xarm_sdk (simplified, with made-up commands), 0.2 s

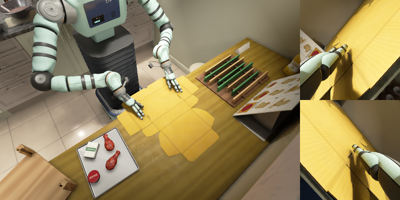R 520 -127 719, 19 2 -98, 98 9 19, 26, tips 47 87 63, 22 121 81, 4 130 84. L 515 142 719, 18 -2 -98, -98 9 -18, 26, tips 47 -87 62, 23 -121 79, 4 -131 83. Base. Camera 940 -304 1445, -47 33 -82, 60 80 -3
right.set_servo_cartesian([520.1, -126.8, 719.0, 168.9, 0.0, 95.2])
right.set_gripper_position(274)
right.move_thumb(46.8, 87.2, 62.7)
right.move_index(22.4, 121.2, 81.0)
right.move_middle(4.1, 130.2, 84.3)
left.set_servo_cartesian([515.4, 142.4, 719.1, -169.5, 0.0, -95.1])
left.set_gripper_position(275)
left.move_thumb(46.8, -87.4, 62.4)
left.move_index(23.3, -121.1, 78.6)
left.move_middle(3.7, -130.9, 83.4)
base.move(0.0, 0.0, 0.0)

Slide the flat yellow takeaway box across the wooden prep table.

right.set_servo_cartesian([494.2, -128.0, 716.6, 169.9, 0.0, 95.2])
right.set_gripper_position(235)
right.move_thumb(46.6, 87.2, 62.7)
right.move_index(22.7, 119.8, 81.9)
right.move_middle(4.4, 123.6, 91.4)
left.set_servo_cartesian([492.9, 141.1, 717.7, -170.0, 0.1, -95.1])
left.set_gripper_position(242)
left.move_thumb(46.4, -86.6, 63.1)
left.move_index(22.4, -119.1, 82.0)
left.move_middle(3.9, -127.1, 87.8)
base.move(0.0, 0.1, 0.0)
